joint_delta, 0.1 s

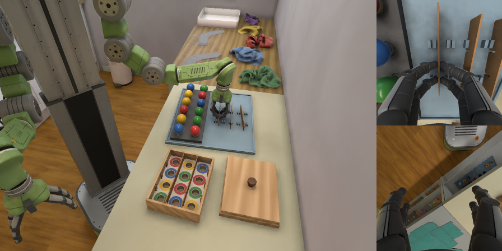R joints 14 -20 72 62 119 149 15, 459 -293 148, 0 0 -100, 0 100 0, 126, tips 18 -74 147, 18 74 147, -18 74 147, -18 -74 147. L joints 47 -4 42 63 135 126 -53, 371 513 41, 0 0 -100, 78 63 -1, 0, tips 19 7 147, 18 -9 147, -18 -8 147, -18 9 147. Torso joints 803. Base. Camera 958 -186 784, -56 48 -67, 64 77 0

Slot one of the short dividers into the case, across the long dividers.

L500499501501500501500499t500493496i500510494m500510494r500491495 B500500500
